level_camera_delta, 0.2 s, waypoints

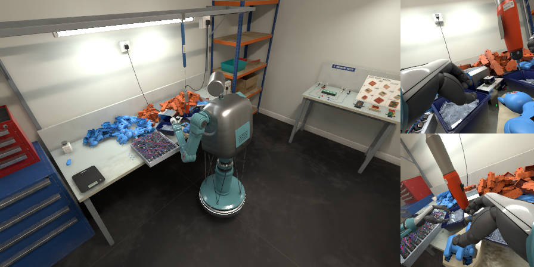R -62 928 1611, -59 43 -68, -76 -3 65, 75, tips 15 2 124, 21 91 125, 4 92 126. L -243 987 1539, 4 68 73, 59 57 -56, 20, tips 16 -27 124, 21 -62 125, 4 -63 125. Base. Camera 1110, 0 59 81, 100 1 0

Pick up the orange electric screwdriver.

R489487522486502511501i500500500m500500500 L500500500500500500492t500496500i500505500m500505500 B500500500
